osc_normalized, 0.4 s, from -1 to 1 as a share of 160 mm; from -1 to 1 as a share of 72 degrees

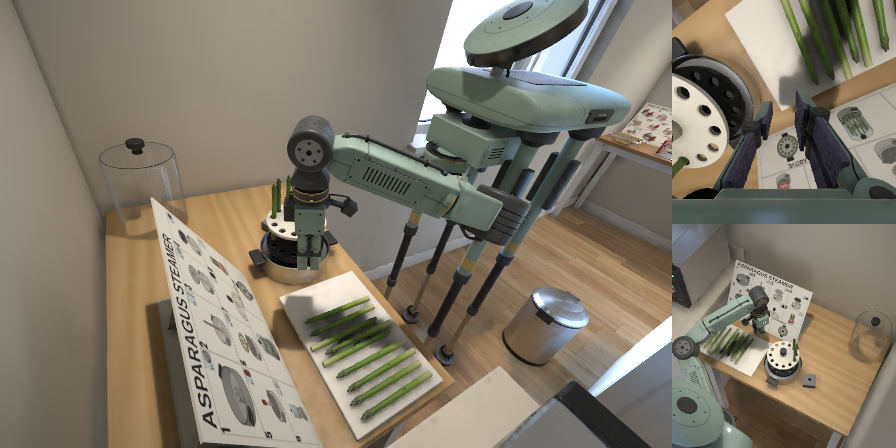R 707 133 996, -6 -1 -100, 43 90 -4, 26. Base. Camera 925 543 1423, -45 -67 -59, -87 47 12

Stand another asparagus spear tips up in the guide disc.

[0.006, 0.118, -0.109, -0.034, -0.007, -0.648, 0.56, 0.000, 0.000, 0.000]
